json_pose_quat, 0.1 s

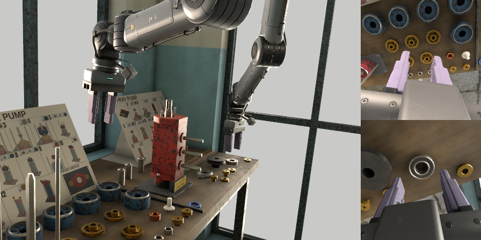R 302 -444 72, -1 -1 -100, 10 -100 0, 60. L 200 275 276, 6 7 -100, -7 -99 -7, 36. Base. Camera -573 749 452, 70 -69 -18, -69 -72 7
{"right": {"position": [0.302, -0.444, 0.072], "rotation": [0.003, 0.999, 0.048, -0.005], "gripper": 0.060}, "left": {"position": [0.200, 0.275, 0.276], "rotation": [0.036, -0.998, 0.036, -0.027], "gripper": 0.036}, "base": [0.000, 0.000, 0.000]}

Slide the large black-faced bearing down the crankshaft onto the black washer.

{"right": {"position": [0.302, -0.446, 0.062], "rotation": [0.000, 0.999, 0.047, -0.001]}, "left": {"rotation": [0.036, -0.998, 0.036, -0.026]}}
